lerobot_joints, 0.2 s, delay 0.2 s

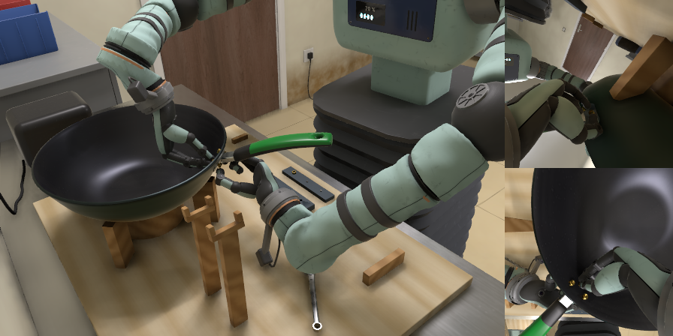R joints 74 38 -61 74 134 -103 132, 497 -48 1005, -51 72 -46, 30 -36 -88, 0, tips 11 38 103, 18 44 105, 4 44 105. L joints 73 32 -108 69 -105 -86 138, 487 -35 997, 53 -78 33, 84 52 -12, 6, tips 15 -26 90, 15 -53 92, 5 -36 62. Torso joints 300. Base. Camera 831 484 1397, -52 -65 -56, -75 66 -7
{"right_j1.pos": 73.9, "right_j2.pos": 38.4, "right_j3.pos": -60.8, "right_j4.pos": 73.7, "right_j5.pos": 133.8, "right_j6.pos": -102.9, "right_j7.pos": 132.1, "right_grip.pos": 0, "right_thumb_x.pos": 11.2, "right_thumb_y.pos": 37.7, "right_thumb_z.pos": 103.3, "right_index_x.pos": 17.9, "right_index_y.pos": 43.6, "right_index_z.pos": 105.1, "right_middle_x.pos": 3.6, "right_middle_y.pos": 44.1, "right_middle_z.pos": 105.2, "left_j1.pos": 73.3, "left_j2.pos": 32.2, "left_j3.pos": -108.1, "left_j4.pos": 69.3, "left_j5.pos": -105.2, "left_j6.pos": -86.3, "left_j7.pos": 138.0, "left_grip.pos": 7, "left_thumb_x.pos": 15.1, "left_thumb_y.pos": -26.1, "left_thumb_z.pos": 90.3, "left_index_x.pos": 15.0, "left_index_y.pos": -53.1, "left_index_z.pos": 92.1, "left_middle_x.pos": 5.0, "left_middle_y.pos": -36.0, "left_middle_z.pos": 61.8, "t1.pos": 300.3, "forward.pos": 0.0, "left.pos": 0.0, "turn_left.pos": 0.0}

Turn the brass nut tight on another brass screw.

{"right_j1.pos": 73.8, "right_j2.pos": 38.3, "right_j3.pos": -60.9, "right_j4.pos": 74.0, "right_j5.pos": 133.6, "right_j6.pos": -102.7, "right_j7.pos": 132.3, "right_grip.pos": 0, "right_thumb_x.pos": 13.3, "right_thumb_y.pos": 41.3, "right_thumb_z.pos": 102.3, "right_index_x.pos": 17.3, "right_index_y.pos": 40.6, "right_index_z.pos": 104.1, "right_middle_x.pos": 3.7, "right_middle_y.pos": 42.6, "right_middle_z.pos": 104.5, "left_j1.pos": 73.0, "left_j2.pos": 32.2, "left_j3.pos": -107.9, "left_j4.pos": 69.3, "left_j5.pos": -105.0, "left_j6.pos": -86.6, "left_j7.pos": 138.0, "left_grip.pos": 0, "left_thumb_x.pos": 14.4, "left_thumb_y.pos": -29.0, "left_thumb_z.pos": 90.4, "left_index_x.pos": 15.2, "left_index_y.pos": -44.5, "left_index_z.pos": 91.6, "left_middle_x.pos": 5.0, "left_middle_y.pos": -36.1, "left_middle_z.pos": 62.0, "t1.pos": 300.2, "forward.pos": 0.0, "left.pos": 0.0, "turn_left.pos": 0.0}
